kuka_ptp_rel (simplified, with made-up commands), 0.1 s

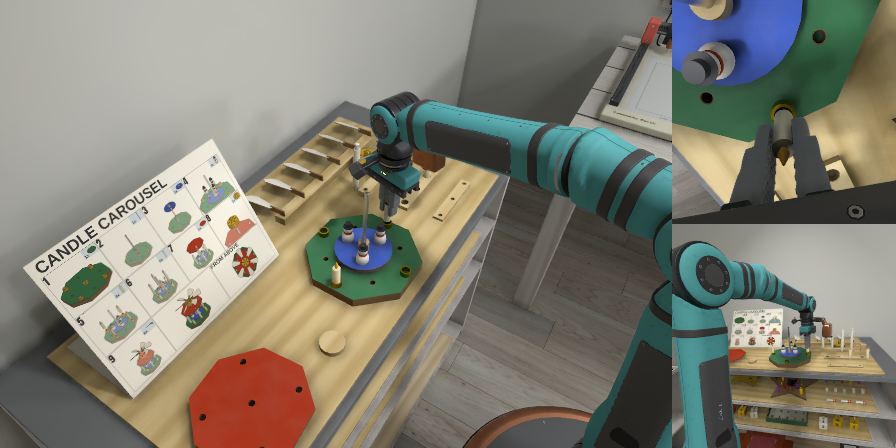R joints 25 2 105 0 72 85, 612 -256 85, 0 0 -100, 94 -34 0, 14. Base. Camera 323 521 834, 34 -63 -70, -88 -48 0

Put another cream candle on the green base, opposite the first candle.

PTP_REL {A1 -0.18, A2 0.01, A3 0.03, A4 -0.71, A5 -0.11, A6 0.40}
GRIP(0.0)
